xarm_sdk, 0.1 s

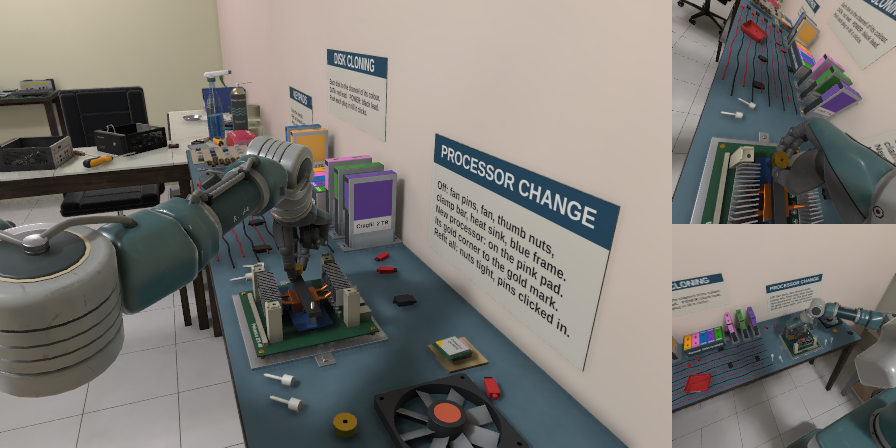R 564 -100 65, 0 0 -100, 52 85 0, 18, tips 16 31 124, 23 65 125, 6 63 124, -10 42 56, -22 42 51. Base. Camera 371 -773 429, 34 86 -38, 93 -37 -1
arm.set_servo_cartesian([563.6, -99.8, 65.2, -179.9, 0.3, 148.6])
arm.set_gripper_position(159)
arm.move_thumb(15.8, 31.4, 123.6)
arm.move_index(23.2, 65.2, 125.1)
arm.move_middle(6.0, 63.5, 124.5)
arm.move_ring(-10.3, 42.2, 56.0)
arm.move_little(-21.9, 42.0, 51.0)
base.move(0.0, 0.0, 0.0)

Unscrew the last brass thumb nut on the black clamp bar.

arm.set_servo_cartesian([563.8, -99.1, 65.6, -180.0, 0.2, 166.0])
arm.set_gripper_position(25)
arm.move_thumb(17.7, 54.7, 115.0)
arm.move_index(21.8, 51.6, 121.1)
arm.move_middle(5.9, 54.0, 120.5)
arm.move_ring(-10.6, 42.3, 56.0)
arm.move_little(-21.5, 42.0, 50.8)
base.move(-0.1, 0.1, 0.0)
